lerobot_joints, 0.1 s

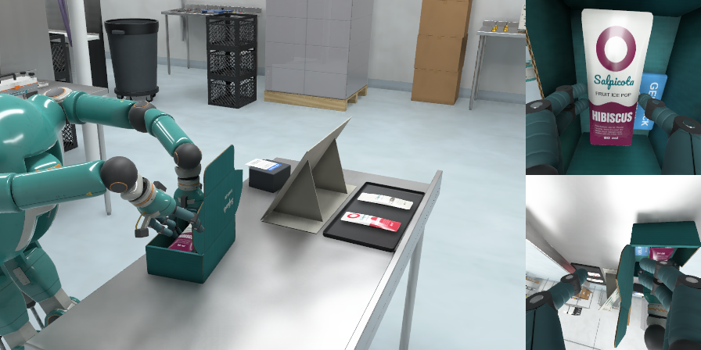R joints 91 68 -55 64 116 -71 -157, 668 -269 215, 33 57 -75, -94 24 -23, 67, tips 0 -42 145, 12 41 146, -12 41 147. L joints 111 18 -87 45 101 -82 -134, 596 -30 63, 0 0 -100, 100 -7 0, 64, tips 0 41 145, 12 -40 147, -12 -40 147. Torso joints 439. Base. Camera 1084 -1325 797, -20 91 -37, 98 22 1
{"right_j1.pos": 91.2, "right_j2.pos": 68.2, "right_j3.pos": -55.4, "right_j4.pos": 63.7, "right_j5.pos": 116.2, "right_j6.pos": -70.6, "right_j7.pos": -156.7, "right_grip.pos": 53, "right_thumb_x.pos": 0.0, "right_thumb_y.pos": -42.3, "right_thumb_z.pos": 145.4, "right_index_x.pos": 11.5, "right_index_y.pos": 41.4, "right_index_z.pos": 146.5, "right_middle_x.pos": -11.5, "right_middle_y.pos": 41.4, "right_middle_z.pos": 146.6, "left_j1.pos": 110.8, "left_j2.pos": 18.1, "left_j3.pos": -86.8, "left_j4.pos": 45.4, "left_j5.pos": 100.8, "left_j6.pos": -81.8, "left_j7.pos": -134.3, "left_grip.pos": 50, "left_thumb_x.pos": 0.0, "left_thumb_y.pos": 40.8, "left_thumb_z.pos": 145.5, "left_index_x.pos": 11.5, "left_index_y.pos": -40.0, "left_index_z.pos": 146.8, "left_middle_x.pos": -11.5, "left_middle_y.pos": -39.9, "left_middle_z.pos": 146.8, "t1.pos": 438.8, "forward.pos": 0.0, "left.pos": 0.0, "turn_left.pos": 0.0}

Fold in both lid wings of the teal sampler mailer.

{"right_j1.pos": 91.2, "right_j2.pos": 68.2, "right_j3.pos": -55.4, "right_j4.pos": 63.7, "right_j5.pos": 116.2, "right_j6.pos": -70.6, "right_j7.pos": -156.7, "right_grip.pos": 53, "right_thumb_x.pos": 0.0, "right_thumb_y.pos": -41.8, "right_thumb_z.pos": 145.4, "right_index_x.pos": 11.5, "right_index_y.pos": 41.3, "right_index_z.pos": 146.5, "right_middle_x.pos": -11.5, "right_middle_y.pos": 41.5, "right_middle_z.pos": 146.7, "left_j1.pos": 110.8, "left_j2.pos": 18.1, "left_j3.pos": -86.8, "left_j4.pos": 45.4, "left_j5.pos": 100.7, "left_j6.pos": -81.8, "left_j7.pos": -134.3, "left_grip.pos": 53, "left_thumb_x.pos": 0.0, "left_thumb_y.pos": 42.5, "left_thumb_z.pos": 145.4, "left_index_x.pos": 11.5, "left_index_y.pos": -40.8, "left_index_z.pos": 146.8, "left_middle_x.pos": -11.5, "left_middle_y.pos": -40.7, "left_middle_z.pos": 146.8, "t1.pos": 438.8, "forward.pos": 0.1, "left.pos": 0.0, "turn_left.pos": 0.0}
